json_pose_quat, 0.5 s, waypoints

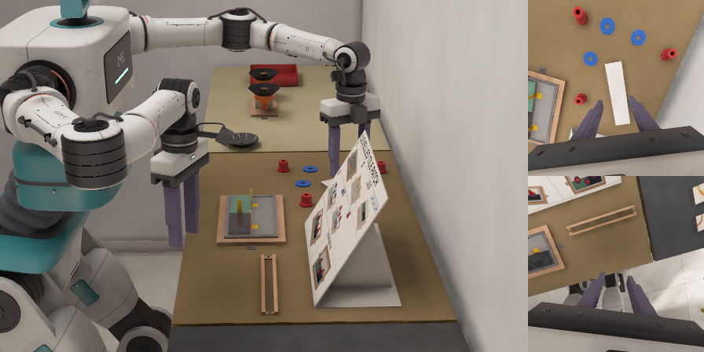R 295 -198 112, 0 0 -100, -33 -95 0, 51. L 591 231 69, -1 0 -100, 85 52 -1, 60. Base. Camera 578 -1612 822, -9 92 -39, 100 9 -1
{"right": {"position": [0.295, -0.198, 0.112], "rotation": [0.000, 0.986, -0.165, -0.001], "gripper": 0.051}, "left": {"position": [0.591, 0.231, 0.069], "rotation": [0.003, -0.490, -0.872, 0.005], "gripper": 0.060}, "base": [0.000, 0.000, 0.000]}

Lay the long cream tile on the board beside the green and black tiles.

{"left": {"position": [0.597, 0.234, 0.051], "rotation": [0.001, -0.487, -0.873, 0.000]}}
